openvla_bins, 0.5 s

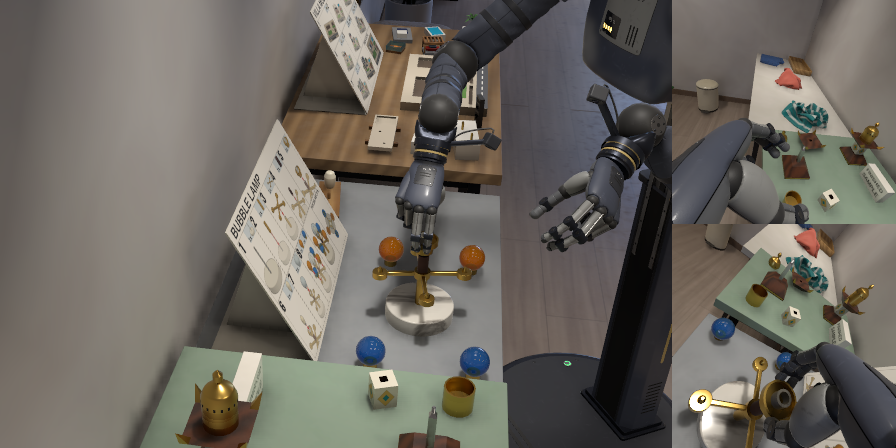R 160 25 1602, -3 84 54, -30 51 -81, 40, tips 16 19 124, 24 74 125, 7 74 125, -10 43 56, -22 42 51. L 310 2 1323, -79 55 27, -6 -51 86, 64, tips 15 -7 125, 24 -86 125, 6 -86 125, -10 -40 66, -21 -39 60. Camera 1864, 2 -84 -54

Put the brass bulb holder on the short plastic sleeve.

128 130 129 128 128 128 123 127 108 132 130 140 130 128 140 131 128 128 128 128 128 128 128 128 128 128 128 128 170 128 128 128 128 128 128 128 128 128 128 128 128 128 128 128
